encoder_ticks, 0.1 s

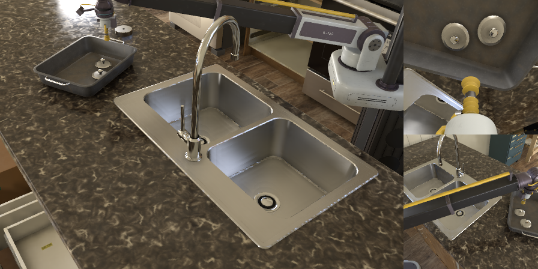R joints -16 100 299 297 0 -101 0, 1069 284 318, 0 0 -100, 27 -96 0, 40. Torso joints 563. Camera 540 1726 1056, 8 -78 -62, -99 -14 5
1871,3190,299,297,2049,904,2049,40,563

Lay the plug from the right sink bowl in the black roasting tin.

done
